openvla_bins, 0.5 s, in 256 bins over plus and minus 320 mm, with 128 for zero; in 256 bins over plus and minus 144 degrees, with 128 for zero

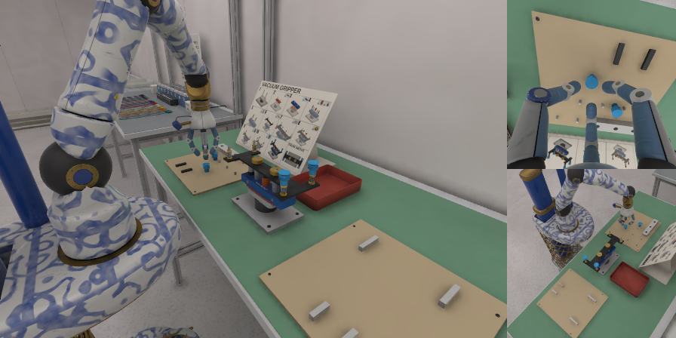R -166 -56 887, 1 90 43, -24 -41 88, 38, tips 0 -27 147, 23 14 147, -23 13 146. Base. Camera 1269, -1 -90 -44

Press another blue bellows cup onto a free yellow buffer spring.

128 132 130 128 128 128 67 128 128 128 128 128 128 128 128 128 128 128 128
